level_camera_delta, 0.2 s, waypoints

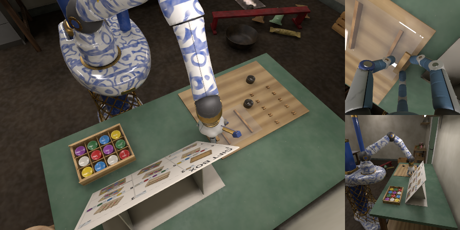R 158 695 342, 24 96 12, -85 27 -46, 37, tips 0 -27 146, 23 13 147, -23 14 147. Base. Camera 1511, 0 85 52, 100 0 0

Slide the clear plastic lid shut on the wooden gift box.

R500505500500500500500t500500500i501500500m500500500
